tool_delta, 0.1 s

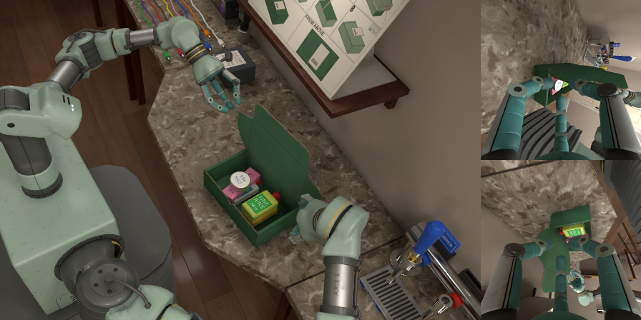R 207 872 542, -7 85 53, -96 -20 19, 29, tips 0 -23 146, 19 11 146, -19 11 146. L 32 896 933, 60 59 -54, 72 -69 4, 30, tips 0 24 147, 19 -11 146, -19 -11 146. Base. Camera 1075, 5 77 63, 100 -7 0

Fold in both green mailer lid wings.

R468502501489487480505t500498501i502501501m498501501 L503506501500498505504t500501500i502499501m498499500 B500500500
